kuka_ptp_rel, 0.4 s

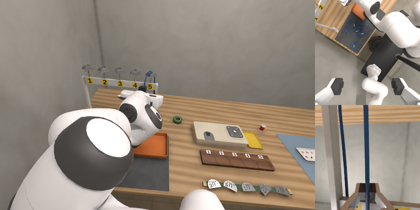R joints -84 -52 100 138 10 -25 48, 666 -182 263, 94 -17 -31, 17 98 0, 5. L joints 86 -29 -25 88 -11 105 -180, 330 95 656, 8 -22 -97, -85 -53 5, 80. Camera -2 -203 695, 80 -6 -59, -1 -100 9

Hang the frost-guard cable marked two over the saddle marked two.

R: PTP_REL {A1 13.57, A2 7.13, A3 -12.41, A4 3.86, A5 -2.17, A6 7.57, A7 -5.42}
R: GRIP(0.4)
